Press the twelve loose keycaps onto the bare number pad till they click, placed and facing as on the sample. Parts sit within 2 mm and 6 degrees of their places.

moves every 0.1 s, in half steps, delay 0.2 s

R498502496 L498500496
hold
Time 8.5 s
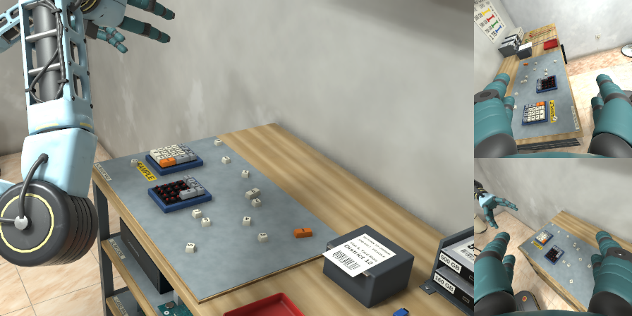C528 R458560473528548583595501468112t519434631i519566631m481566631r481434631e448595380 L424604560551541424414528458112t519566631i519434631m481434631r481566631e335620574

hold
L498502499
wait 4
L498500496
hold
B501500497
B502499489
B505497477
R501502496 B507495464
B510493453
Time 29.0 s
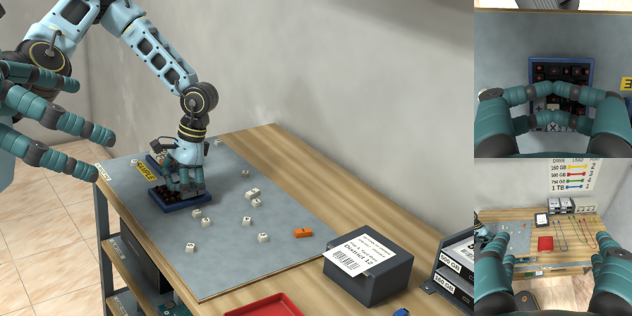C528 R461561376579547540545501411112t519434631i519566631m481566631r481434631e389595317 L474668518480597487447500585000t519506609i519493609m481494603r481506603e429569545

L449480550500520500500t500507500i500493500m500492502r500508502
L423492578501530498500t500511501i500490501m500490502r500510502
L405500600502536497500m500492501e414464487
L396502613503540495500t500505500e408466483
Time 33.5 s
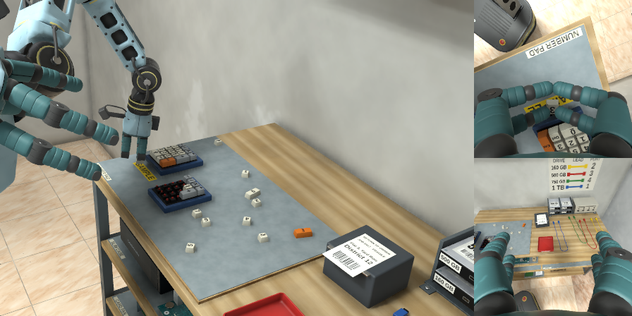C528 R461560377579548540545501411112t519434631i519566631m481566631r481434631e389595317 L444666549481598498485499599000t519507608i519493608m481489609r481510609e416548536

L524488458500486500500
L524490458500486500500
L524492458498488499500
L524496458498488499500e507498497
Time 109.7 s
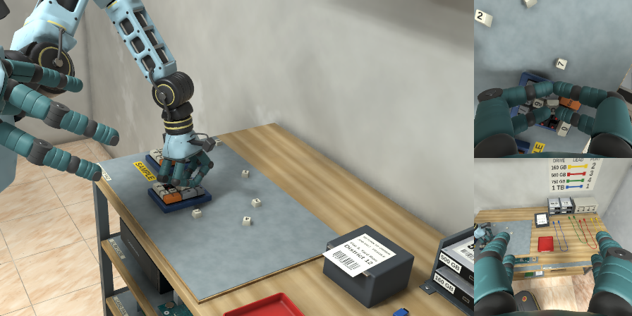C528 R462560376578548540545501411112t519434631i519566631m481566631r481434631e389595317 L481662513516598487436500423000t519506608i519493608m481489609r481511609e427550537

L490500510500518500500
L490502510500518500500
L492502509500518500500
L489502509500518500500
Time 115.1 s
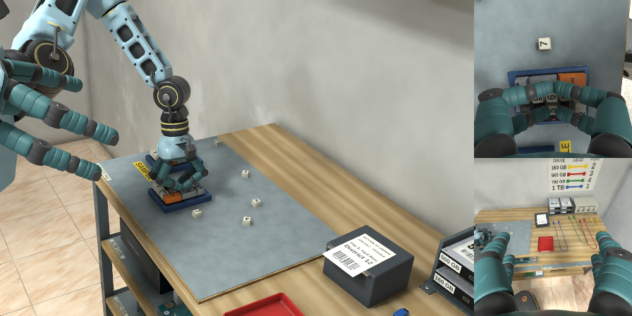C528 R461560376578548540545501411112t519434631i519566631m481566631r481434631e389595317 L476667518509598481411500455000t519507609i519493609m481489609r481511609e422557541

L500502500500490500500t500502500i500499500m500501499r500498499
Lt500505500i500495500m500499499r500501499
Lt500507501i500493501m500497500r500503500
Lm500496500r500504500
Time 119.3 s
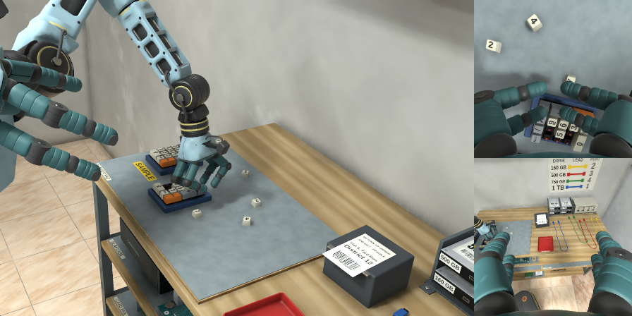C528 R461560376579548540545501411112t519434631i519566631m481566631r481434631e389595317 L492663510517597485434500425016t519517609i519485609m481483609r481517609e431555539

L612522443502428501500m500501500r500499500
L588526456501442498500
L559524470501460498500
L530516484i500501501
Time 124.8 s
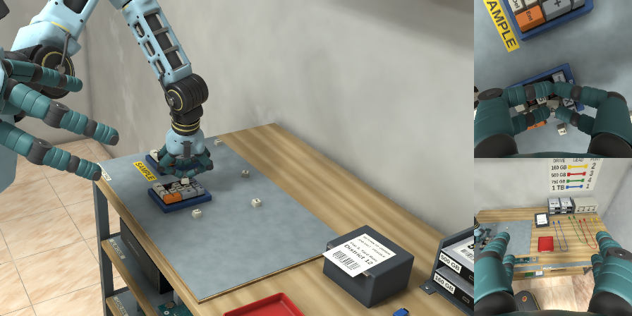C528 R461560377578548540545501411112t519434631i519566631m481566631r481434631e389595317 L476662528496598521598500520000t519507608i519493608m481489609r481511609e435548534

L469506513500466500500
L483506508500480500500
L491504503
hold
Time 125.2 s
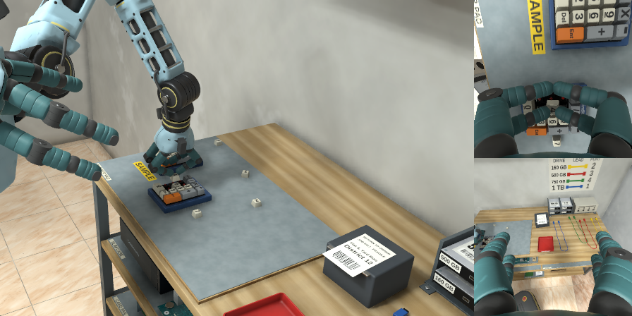C528 R461560377578548540545501411112t519434631i519566631m481566631r481434631e389595317 L469663531490598518588500548000t519507608i519493608m481489609r481511609e433547533

hold
L496506499
L496510499500498500500
L496516499
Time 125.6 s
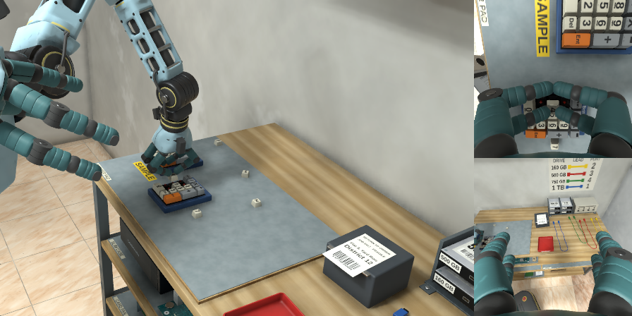C528 R461560377578548540545501411112t519434631i519566631m481566631r481434631e389595317 L468663532489598518586500551000t519507608i519493608m481489609r481511609e433547533

L497518501
L497516501
L498514499
Lt500502500i500498500m500501499r500499499
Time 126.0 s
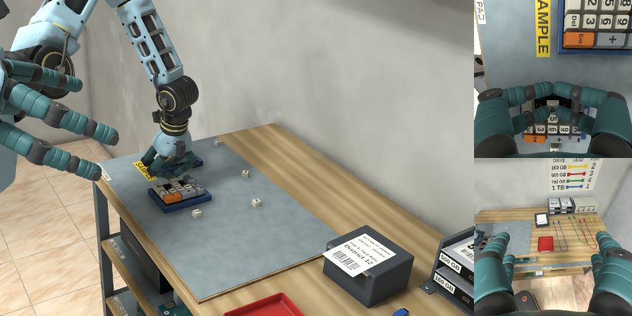C528 R461560377578548540545501411112t519434631i519566631m481566631r481434631e389595317 L468666532489598518585500552000t519507608i519493608m481489609r481511609e434548533

Lt500505501i500495501m500498500r500502500
Lt500507501i500493501m500496500r500504500
hold
Li500496500
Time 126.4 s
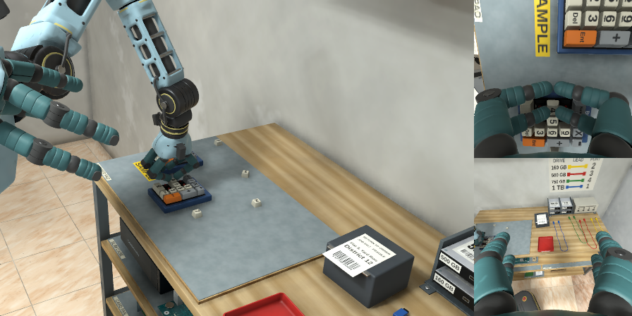C528 R461560377578548540545501411112t519434631i519566631m481566631r481434631e389595317 L468667532489598518585500552003t519510609i519491609m481489608r481511609e435549534

L497500501502500501500
L497494501507500505500
L497488501512500508500
L497488498
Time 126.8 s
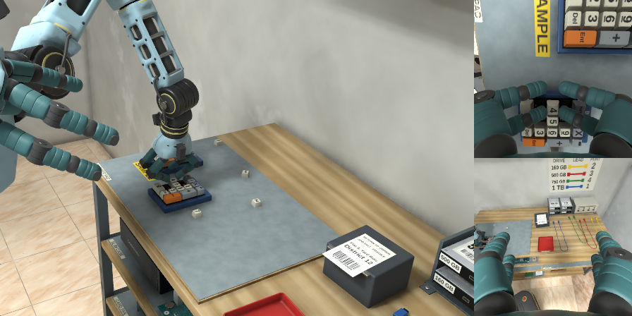C528 R461560377578548540545501411112t519434631i519566631m481566631r481434631e389595317 L468667532488598518585500552012t519514609i519486609m481485609r481514609e435549534

L497494498507500505500
hold
hold
hold
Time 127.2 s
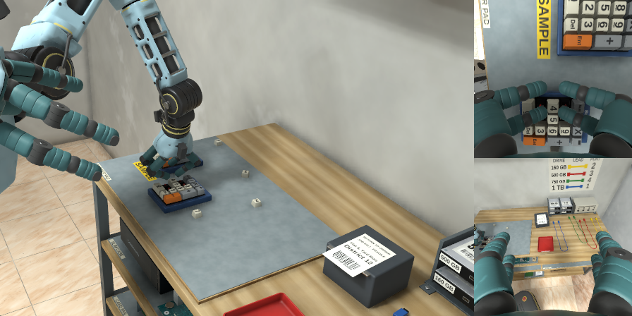C528 R462560376578548540545501411112t519434631i519566631m481566631r481434631e389595317 L468665532485596523585501552012t519514609i519486609m481485609r481515609e437549533

L497500501504500501500t500495500i500505500m500505500r500495500
L497500501506500502500
L496500502509500504500t500495500i500505500r500495500
L496502502508500506500t500495500i500505500m500505500r500495500
L496508502507500505500t500495500i500505500m500505500r500495500
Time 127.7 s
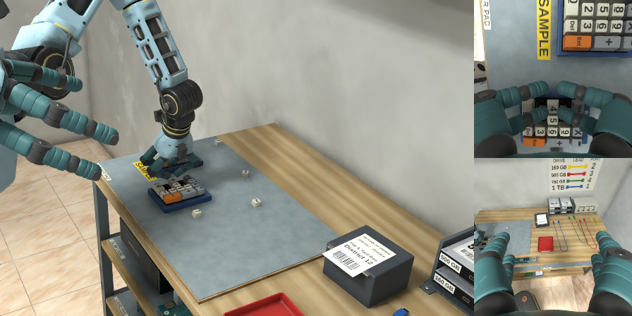C528 R461560377578548540545501411112t519434631i519566631m481566631r481434631e389595317 L468665532484596525585500552006t519511609i519488609m481488609r481512609e437549533

L497514501i500505500r500495500
L497520501t500499499i500501499m500501499r500499499
L494526501t500498498i500503498m500502499r500498499
L496530502r500498499
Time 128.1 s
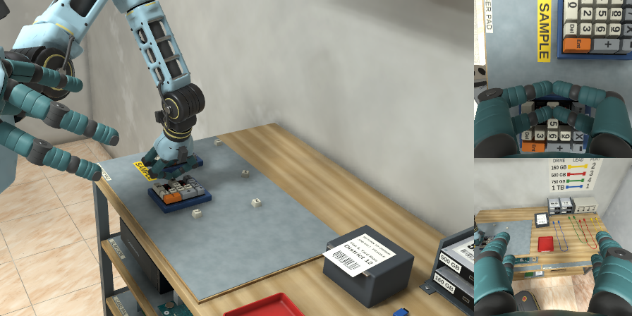C528 R461560376578548540545501411112t519434631i519566631m481566631r481434631e389595317 L467665533482594529585501552000t519506610i519493610m481493609r481507609e440550533

L496530502r500498501
L498526503
Lr500499503
Lm500500504
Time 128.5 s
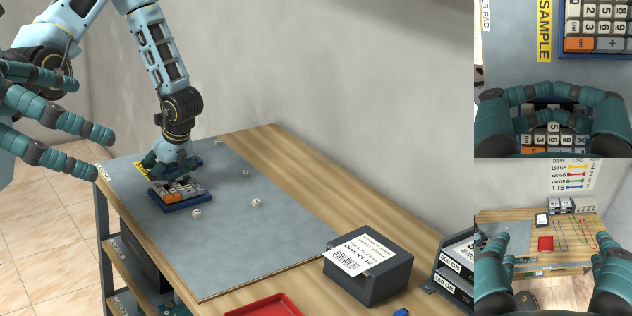C528 R461560376579547540545501411112t519434631i519566631m481566631r481434631e389595317 L467667533483594528585500552000t519506609i519493609m481494605r481506605e441551533

Lr500500504
Lm500499504
hold
L499514502i500502498r500501504
L499502502
L501484503m500498505
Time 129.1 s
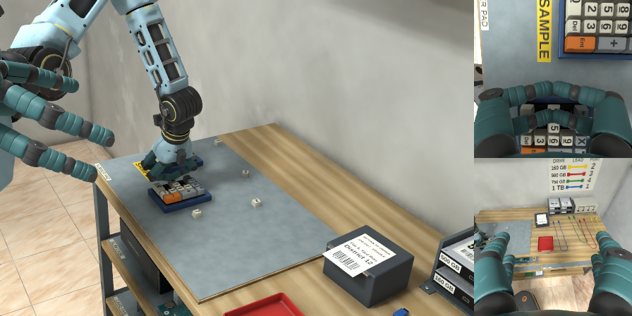C528 R461560376579547540545501411112t519434631i519566631m481566631r481434631e389595317 L467667533483595528585500552000t519506609i519493609m481494603r481506603e440551533

L503470509t500499499m500498504r500502504
L511470534502502501500t500502499i500499499m500496502r500504502
L522480563498502499500t500507500i500494500m500492502r500508502
L538492601495502497500t500511500i500490500m500490501r500510501
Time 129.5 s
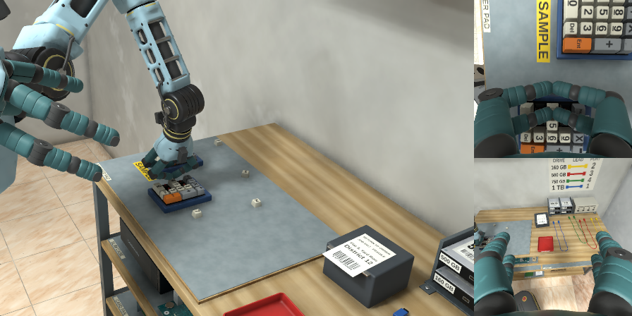C528 R462561377578548540545501411112t519434631i519566631m481566631r481434631e389595317 L468665533482594528585501552000t519506609i519493609m481492607r481507607e439550533

L551500627493502495500m500492501r500508501e486526524
L560502643492502494500t500505500m500496500e491542530
L561504648492502494500r500501500e499554533
L561504648493502493500e507562532
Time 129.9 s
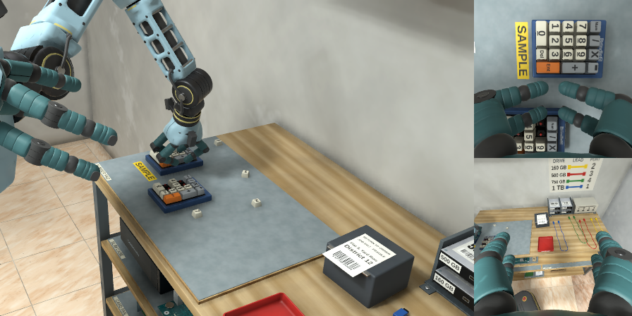C528 R461560376579548540545501411112t519434631i519566631m481566631r481434631e389595317 L473663547483595526586501551014t519515609i519486609m481484609r481516609e436550534

L559504647495504494500e519572530
L559514644496504492500m500501500r500499500
L556524638495504494500t500499500i500501500
L544528610
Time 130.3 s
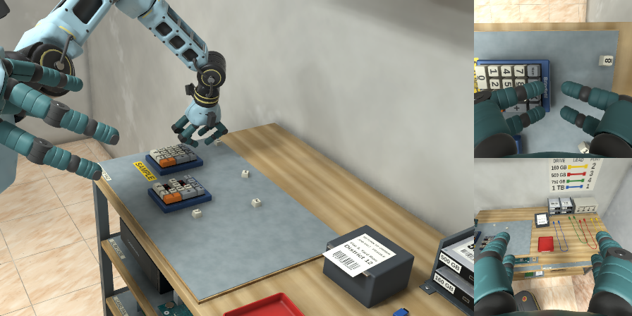C528 R461560377578548540545501411112t519434631i519566631m481566631r481434631e389595317 L484663573486597520586502550017t519517609i519483609m481483609r481517609e437561540

L530526576499502494500
L515516539
L506508516
hold
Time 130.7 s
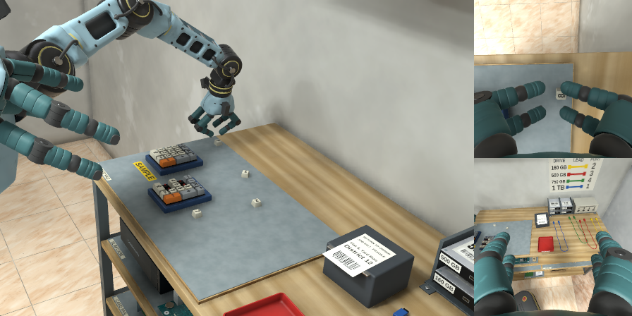C528 R462560377578548540545501411112t519434631i519566631m481566631r481434631e389595317 L492667593488598517587502549016t519516609i519484609m481484609r481516609e445577542

hold
hold
L498510503
L497520505
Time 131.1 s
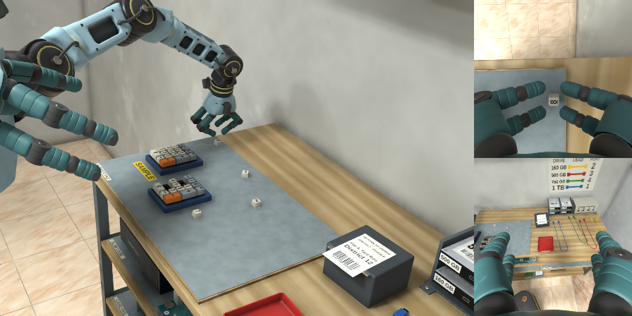C528 R461560376579548540545501411112t519434631i519566631m481566631r481434631e389595317 L493668595490598518587500549016t519516609i519484609m481484609r481516609e446579542

L497526505
L496528502t500495500i500505500m500505500r500495500
L497520501
L498512499t500495500
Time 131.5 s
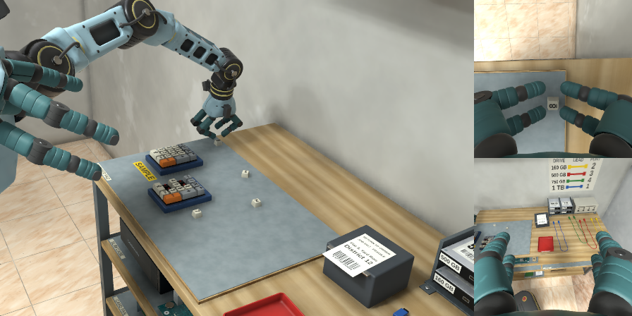C528 R461560377578548540545501411112t519434631i519566631m481566631r481434631e389595317 L493671595490598518587500549016t519516609i519484609m481484609r481516609e447581541

Lt500495500i500505500m500505500r500495500
Lt500495500i500505500m500500501r500500501
Lt500495500m500499500r500501500
Lt500496500i500505500r500501500
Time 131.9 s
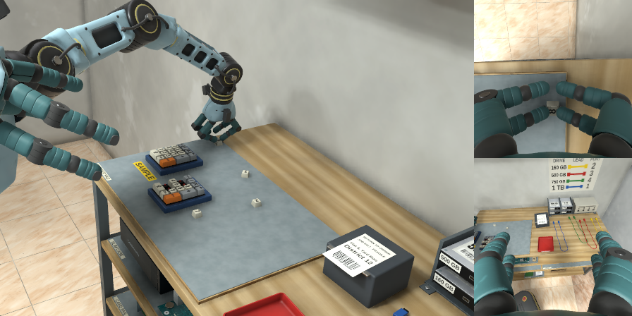C528 R461560377578548540545501411112t519434631i519566631m481566631r481434631e389595317 L493673595490598518587500549005t519510609i519489609m481488609r481512609e448583541

Lt500500499i500501500m500502499r500498499
Lt500500499i500501499m500504499r500496499
Li500501498m500504499
Lr500497499
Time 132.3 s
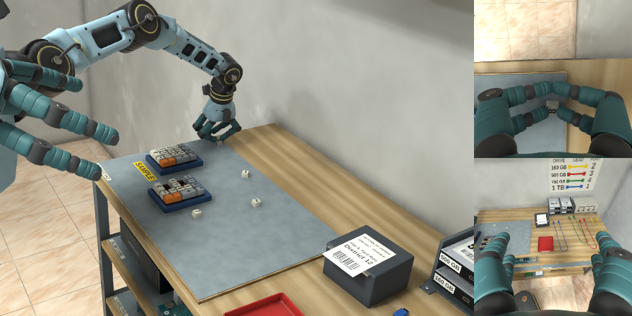C528 R462560377578548540545501411112t519434631i519566631m481566631r481434631e389595317 L493673595490598518587500549000t519506609i519493609m481488609r481512609e448583541

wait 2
L497502501
L497498501
L497494501
L497488501
L497482498500502500500
L498478496500506500500
